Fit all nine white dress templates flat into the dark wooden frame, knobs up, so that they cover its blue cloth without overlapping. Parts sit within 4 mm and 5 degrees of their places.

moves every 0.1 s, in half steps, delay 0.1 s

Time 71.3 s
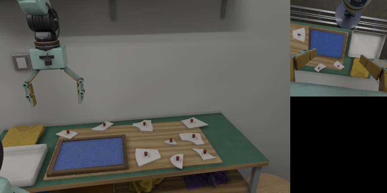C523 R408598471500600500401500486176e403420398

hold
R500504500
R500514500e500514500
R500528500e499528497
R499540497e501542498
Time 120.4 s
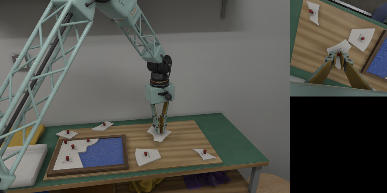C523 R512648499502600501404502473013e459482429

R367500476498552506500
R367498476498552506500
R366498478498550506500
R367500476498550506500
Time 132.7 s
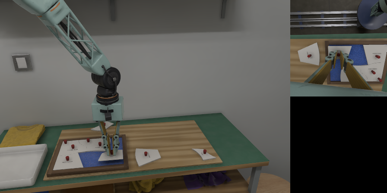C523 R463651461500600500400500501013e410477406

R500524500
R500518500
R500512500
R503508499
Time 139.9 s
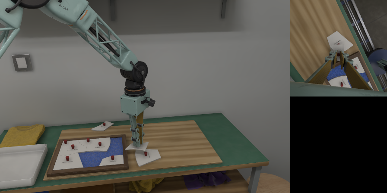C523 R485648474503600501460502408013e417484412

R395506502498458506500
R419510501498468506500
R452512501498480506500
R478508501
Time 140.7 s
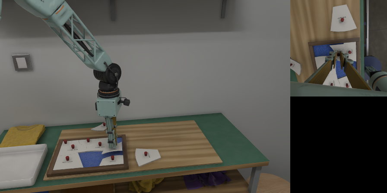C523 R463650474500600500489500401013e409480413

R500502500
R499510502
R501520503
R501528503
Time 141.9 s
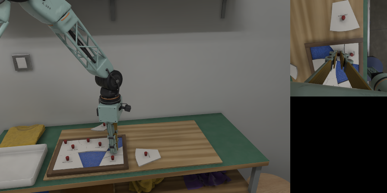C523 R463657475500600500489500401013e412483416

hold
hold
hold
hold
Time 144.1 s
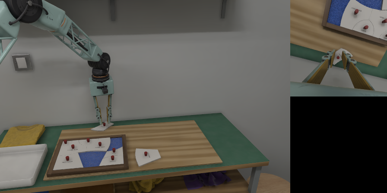C523 R442652538500600504402500480030e399501447

R493510523507512503500
hold
R500500500504500500500
hold
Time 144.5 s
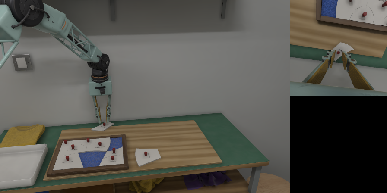C523 R441653541499600506401500486030e399502448

hold
R500516500
R499528502
R501536503
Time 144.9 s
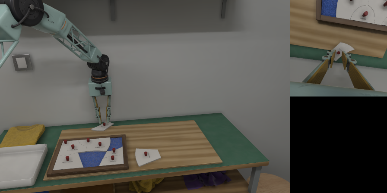C523 R441656541499600507401500485030e399503449

R501528503
R500516500
hold
hold
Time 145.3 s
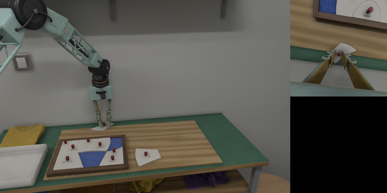C523 R441660541499600507401500485030e400505451

R500500500500500500470
hold
hold
hold
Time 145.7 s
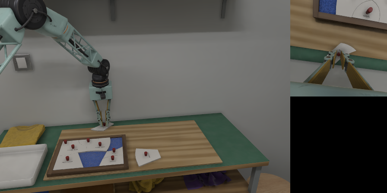C523 R441660541499600507401500485013e400505450

hold
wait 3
R500482494
R503460488
R506440481500496500500
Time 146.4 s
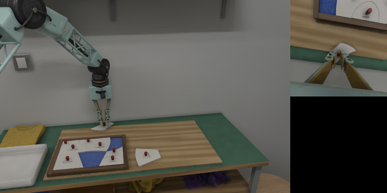C523 R441656540499600507401500485013e399502448

R513438473497488501500
R527458451497476501500
R541482424497466501500
R552500398499458502500
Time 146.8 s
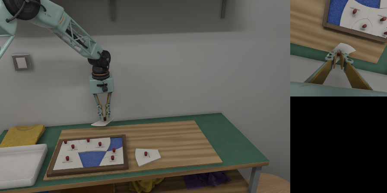C523 R446647530498600507405500470013e401495440

R559500381499454502500
R560498378498452499500
R556500382496454498500
R547504398494460498500
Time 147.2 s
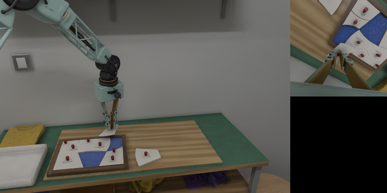C523 R458648505496600508420501440013e408488426

R538508420496470500500
R522512453496482500500
R511510479496492500500
R502506494496496498500
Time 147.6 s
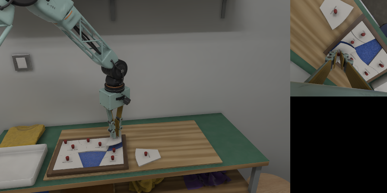C523 R464649494494600506431500428013e412486421

hold
hold
R501512503
R499522502
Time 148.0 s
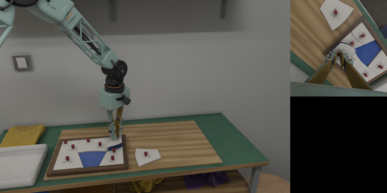C523 R464650494495600505431500427013e412487422

R499528502
R500522500
R500516500
R500512500
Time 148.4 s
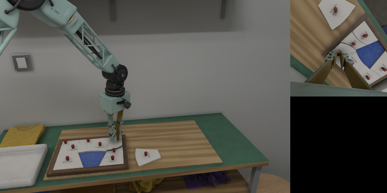C523 R464655494495600505431500427013e414489424

R500510500
R500510500
hold
hold
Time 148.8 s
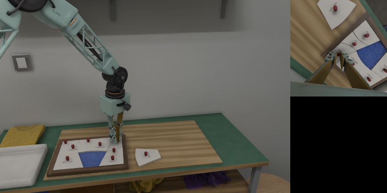C523 R464657494495600505431500428013e414490424

R500502500500500500517
hold
hold
hold
hold
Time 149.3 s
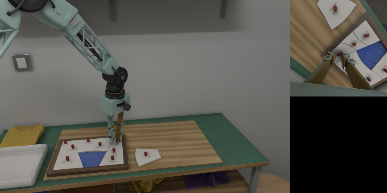C523 R464657494495600505431500428030e414490424

R500500500
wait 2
R500484500
R503470499
R511464494
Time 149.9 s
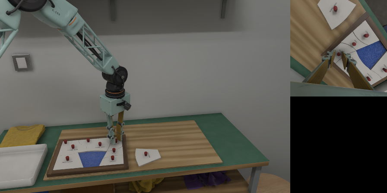C523 R464654494495600505431500428030e413489423

R526472485498500499500
R551484467496500498500
R577494452497500497500
R600502438495500496500
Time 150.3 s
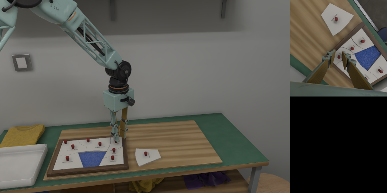C523 R474650488497600504431500427030e417488419

R612502430495500496500
R609508433495500496500
R596514441495500496500
R567518459496500494500
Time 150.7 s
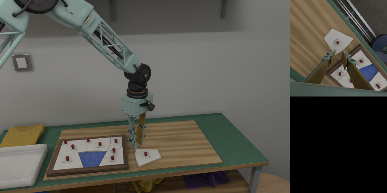C523 R495651474497600502431499427030e429492413

R541514474496500494500
R517506490
hold
hold
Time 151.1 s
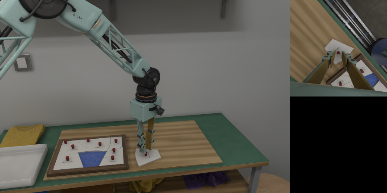C523 R501653471499600500431500427030e432493412

hold
R499514502
R499528502
R501536503
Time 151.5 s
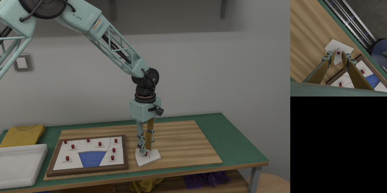C523 R501656471500600500431500427030e433495413

R500530500
R500516500
hold
hold
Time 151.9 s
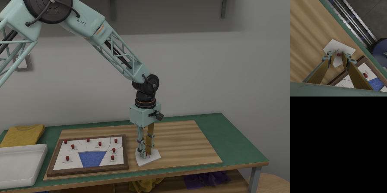C523 R501660471500600500431500427030e434497415

R500500500500500500470
hold
hold
hold
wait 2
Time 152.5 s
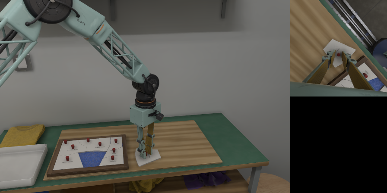C523 R501660471500600500431500427024e434497415

hold
hold
hold
hold
R500480500
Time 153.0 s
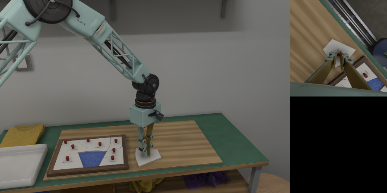C523 R501660471500600500431500427013e434497415

R497460501500502500500
R486440498500510500500
R470440498500522500500
R441458495500544500500
